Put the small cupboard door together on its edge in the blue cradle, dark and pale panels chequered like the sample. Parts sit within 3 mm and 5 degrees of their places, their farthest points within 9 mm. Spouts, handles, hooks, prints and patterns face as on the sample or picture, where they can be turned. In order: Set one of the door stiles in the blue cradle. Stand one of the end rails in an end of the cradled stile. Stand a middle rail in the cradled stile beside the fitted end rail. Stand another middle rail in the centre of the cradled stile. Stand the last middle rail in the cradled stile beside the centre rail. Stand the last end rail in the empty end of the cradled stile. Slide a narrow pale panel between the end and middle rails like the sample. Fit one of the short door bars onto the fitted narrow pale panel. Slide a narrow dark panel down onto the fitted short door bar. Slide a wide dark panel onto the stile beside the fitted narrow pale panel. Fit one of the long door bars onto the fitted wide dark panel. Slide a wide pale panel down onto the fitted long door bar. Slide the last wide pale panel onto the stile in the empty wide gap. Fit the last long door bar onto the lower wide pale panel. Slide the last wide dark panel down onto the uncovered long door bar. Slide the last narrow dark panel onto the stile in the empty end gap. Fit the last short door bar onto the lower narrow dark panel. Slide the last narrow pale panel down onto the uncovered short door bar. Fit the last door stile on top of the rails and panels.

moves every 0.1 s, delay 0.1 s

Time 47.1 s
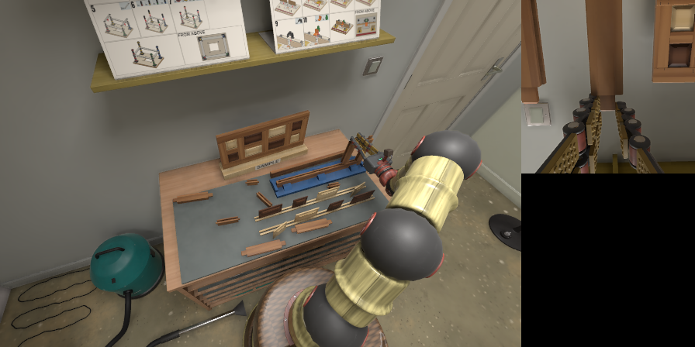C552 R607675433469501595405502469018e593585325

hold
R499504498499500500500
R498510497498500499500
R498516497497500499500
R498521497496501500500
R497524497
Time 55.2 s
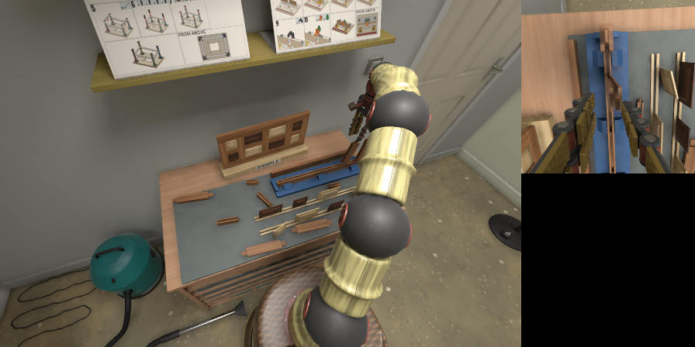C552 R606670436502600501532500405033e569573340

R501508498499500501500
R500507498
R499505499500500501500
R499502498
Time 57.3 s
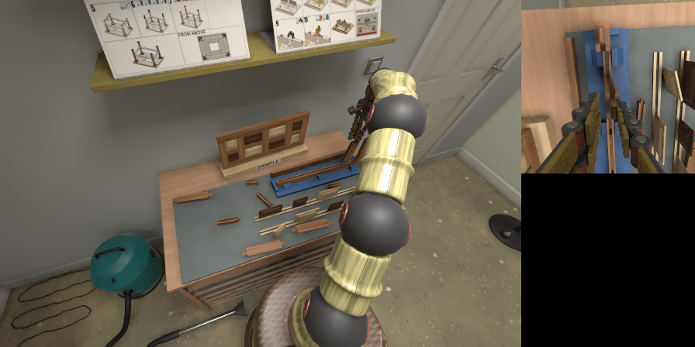C552 R607676436500600500532500405015e571576341

hold
hold
hold
hold
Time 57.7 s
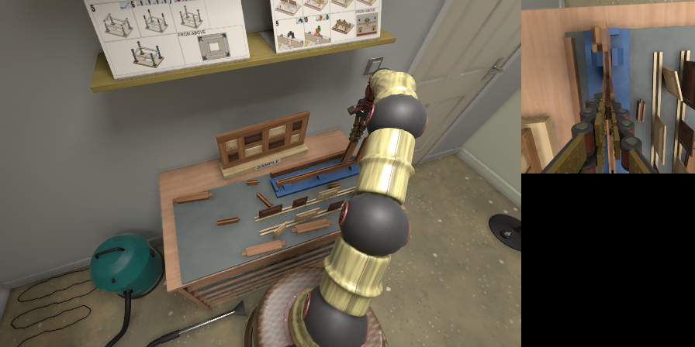C552 R607676436500600500532500405005e571576341

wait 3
R499497498
hold
hold
R498498498
R497500497
R497506497
R497513496
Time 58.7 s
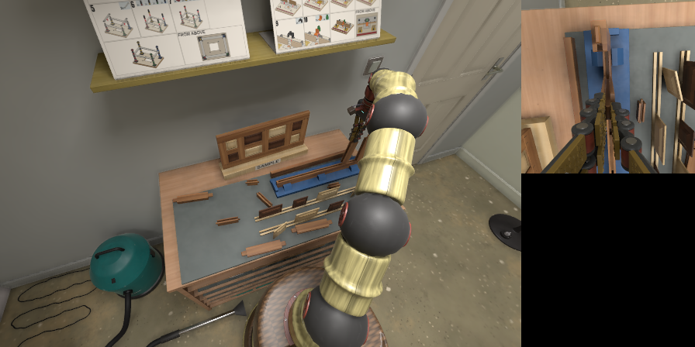C552 R606676436500600500532500405005e570575341

R498521496498500501500
R498527496
R498528496
hold
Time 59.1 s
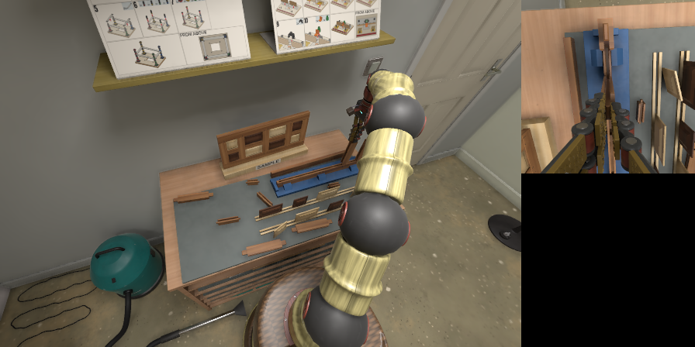C552 R607676438501600500532500405005e571577345

hold
hold
R500527495
R501527495498500502500
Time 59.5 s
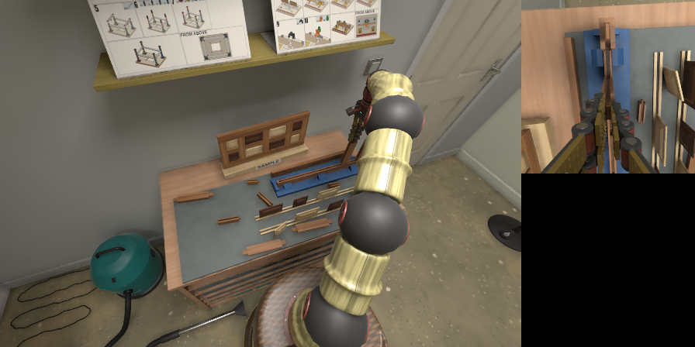C552 R607676438501600500532500405005e571577345

R503528495
hold
R499528494
R495526493
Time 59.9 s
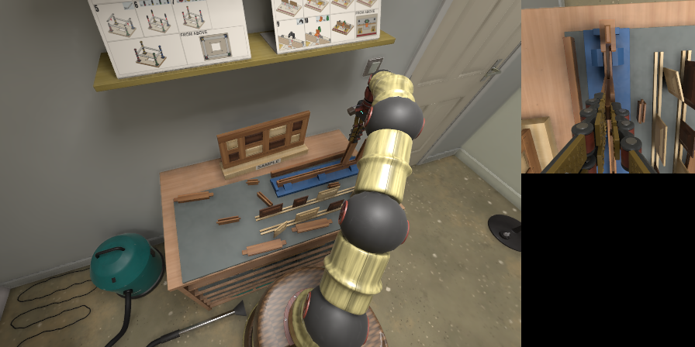C552 R608677439499600500532500405005e573579346

R492526492
R492525492
R496525493
R501525494
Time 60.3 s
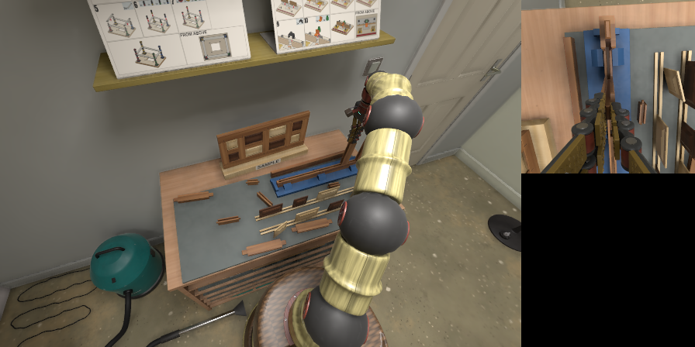C552 R606678438502600501532500405005e570577345

R504525495
R505524496
R501524495
R496524493
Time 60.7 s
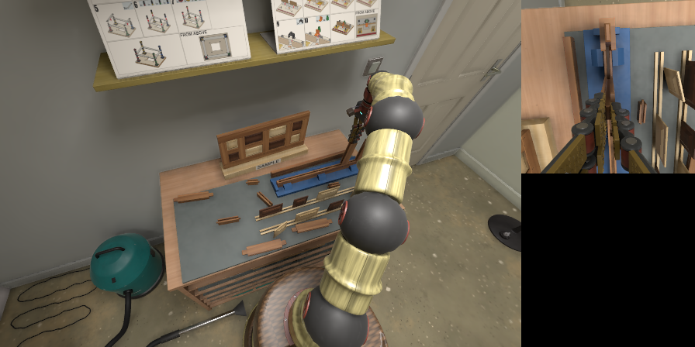C552 R608678438499600500532500405005e572578346

R492524492
R492524491
R496524493
R500524494
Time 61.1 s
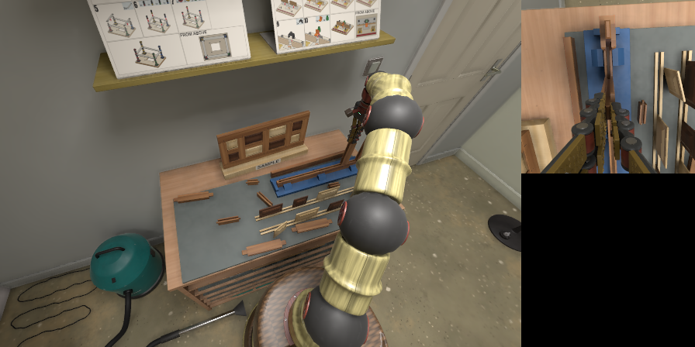C552 R606678438502600501532500405005e571577345

R501523495
R500523494
hold
hold
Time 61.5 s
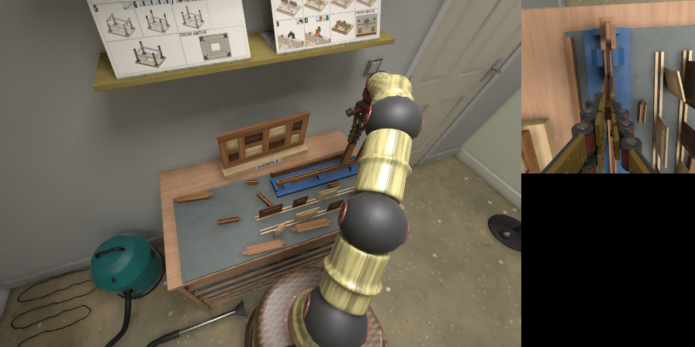C552 R607678438501600500532500405005e571577345

R498527494
R499531494
hold
hold
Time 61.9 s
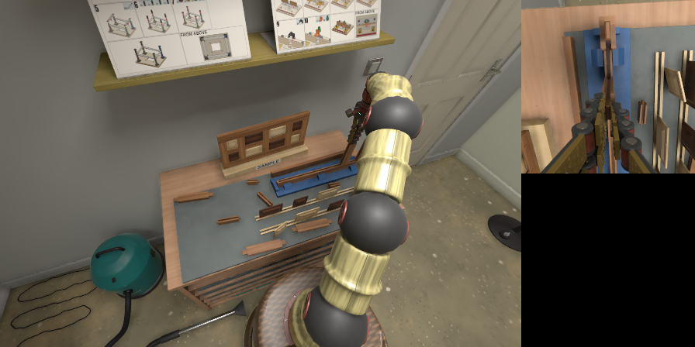C552 R607678439501600500532500405005e572578346

R499531494
R499532494
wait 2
R499533493
R499534493
hold
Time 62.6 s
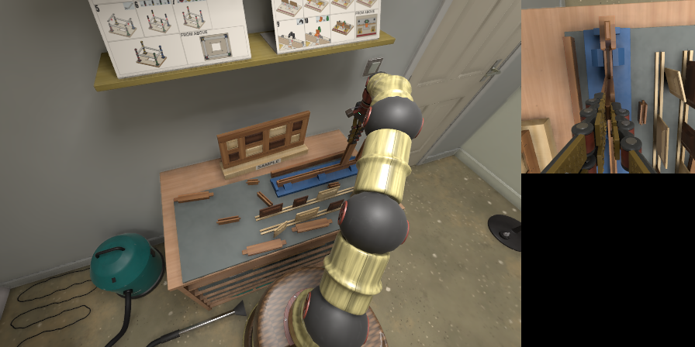C552 R607678439501600501532500405005e572578346

hold
R499536494
R498537494
hold
hold
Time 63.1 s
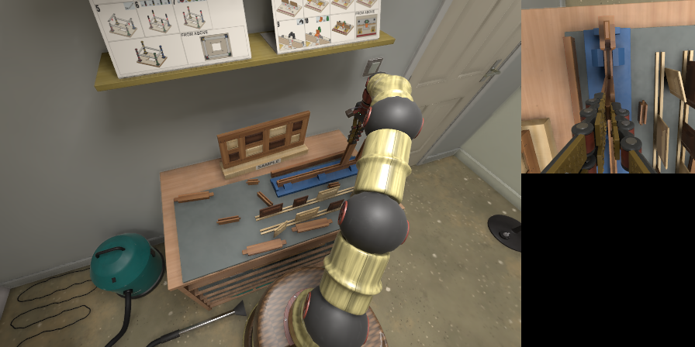C552 R607678439501600501532501405005e572578347

R499537493
hold
hold
R499537494496500502500
hold
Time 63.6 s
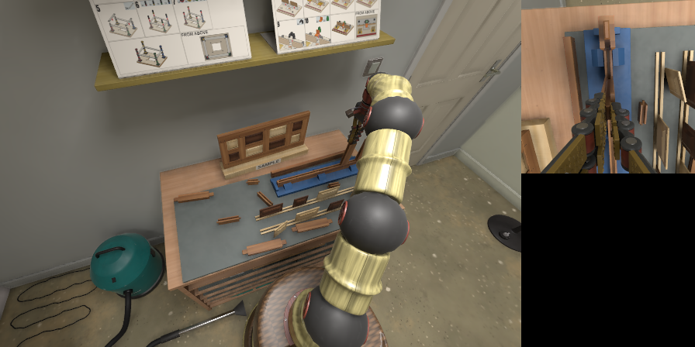C552 R607678439501600501532501405005e572578347

hold
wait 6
R499530494497500502500
R499524495498500501500
R499517496
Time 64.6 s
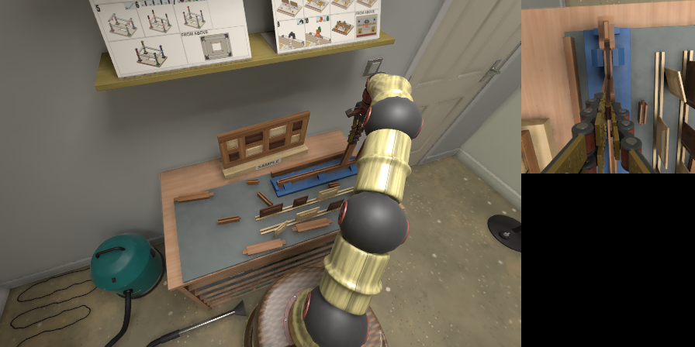C552 R607678439501600501532500405005e572578346

R499510497499500501500
R499503497500500500500
R500498497
R500497497
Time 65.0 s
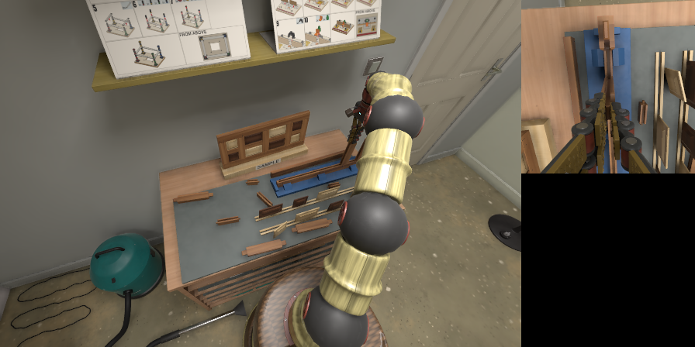C552 R606678437501600500532500405005e570577343

hold
hold
hold
hold
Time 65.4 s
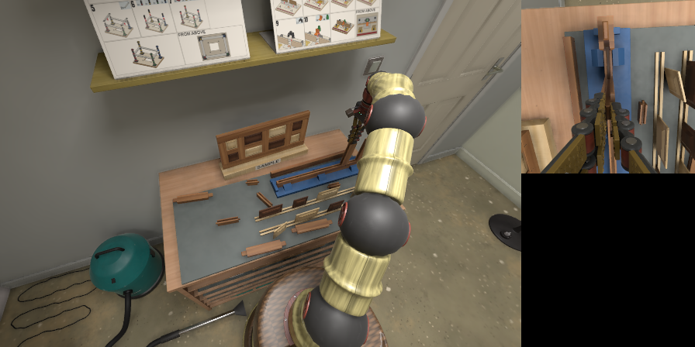C552 R606678436501600500532500405005e570576341

R499496498500500500540
R499496499500500500540
R499497499500500500540
R500497498500500500540
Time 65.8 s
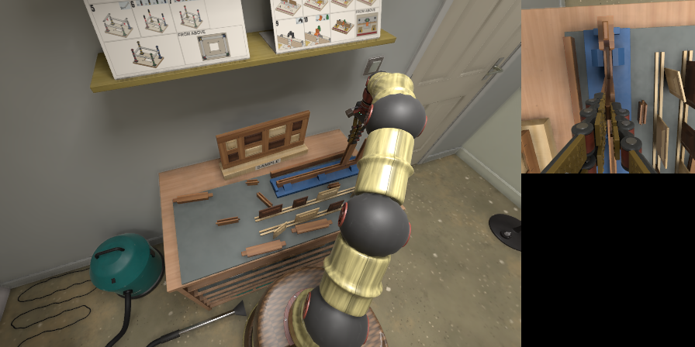C552 R606678436501600500532500405005e570575341

R500497498500500500540
R500498498500500500540
hold
hold
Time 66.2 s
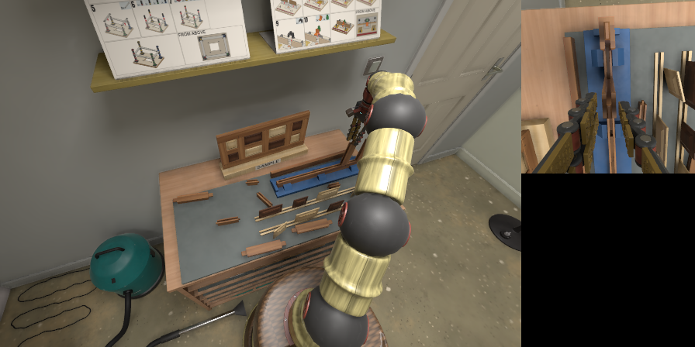C552 R606678436501600500532500405031e570575341

hold
hold
R499498498
R499494498
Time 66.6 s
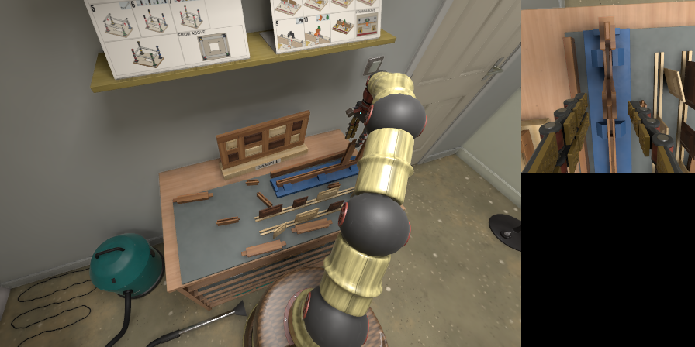C552 R606678436501600500532500405051e570576341

R498488497
R494481493
R488477487501501500500
R480475479
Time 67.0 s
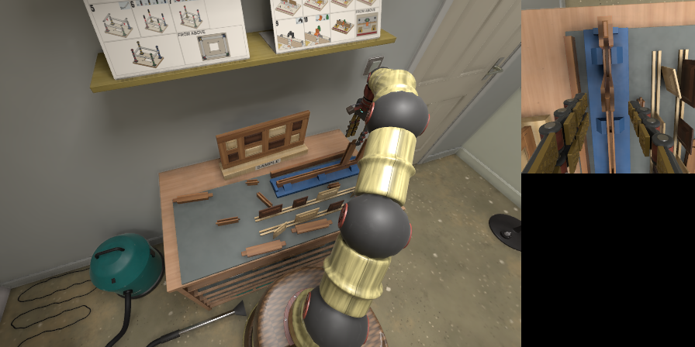C552 R605673434501600501532500405050e569573339

R473477472
R465485465
R460493460499501500500
R457502456
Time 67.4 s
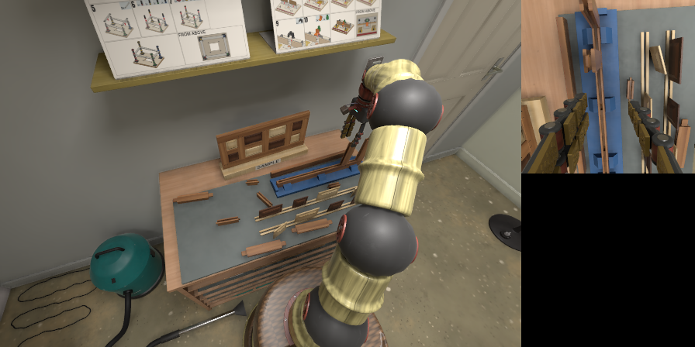C552 R593666423501600502531501405050e562561329

R456507455
R455511454499501501500
R455512454
R455513454
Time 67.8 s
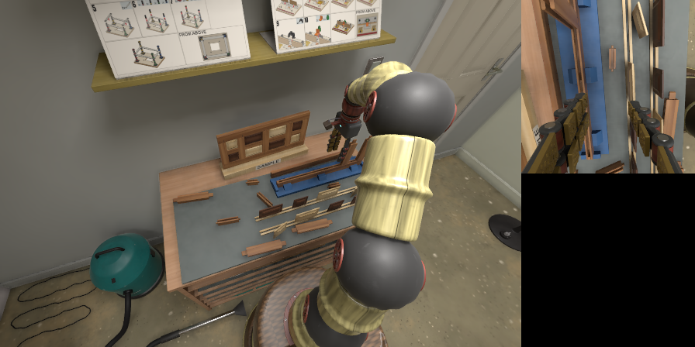C552 R575669405502600501530501404050e553551316

R456513455
R456514455499501501500
R456514455
R455514455
